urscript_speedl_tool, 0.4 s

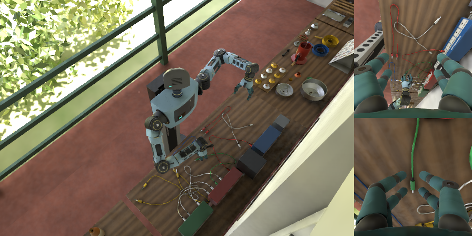R 105 1741 752, 4 100 1, 35 0 -94, 23, tips 19 -20 131, 19 20 131, -19 19 131, -19 -19 131. L 407 1457 1099, -15 96 -22, 83 0 -56, 88, tips 19 52 131, 19 -52 131, -19 -52 131, -19 52 131. Base. Camera 2594, -4 85 53, 100 5 0

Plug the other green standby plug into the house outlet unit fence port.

speedl(in_tool([-0.003, 0.002, 0.006, 0.00, 0.00, 0.00]), a=5) # right
rq_move(203) # right
set_thumb([0.000, 0.000, 0.000]) # right
set_index([0.000, 0.000, 0.000]) # right
set_middle([0.000, 0.000, 0.000]) # right
set_ring([0.000, 0.000, 0.000]) # right
speedl(in_tool([0.000, 0.000, 0.000, 0.00, 0.00, 0.00]), a=5) # left
rq_move(54) # left
set_thumb([0.000, 0.000, 0.000]) # left
set_index([0.000, 0.000, 0.000]) # left
set_middle([0.000, 0.000, 0.000]) # left
set_ring([0.000, 0.000, 0.000]) # left
set_base([0.000, 0.000, 0.000])
